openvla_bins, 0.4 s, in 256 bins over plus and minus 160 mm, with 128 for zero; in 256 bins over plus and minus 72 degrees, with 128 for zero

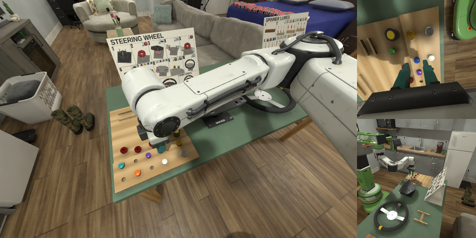R -65 86 411, 0 62 78, 39 72 -58, 34. Base. Camera 442, 0 -63 -78

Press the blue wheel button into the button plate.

127 132 131 128 128 128 92 128 128 128
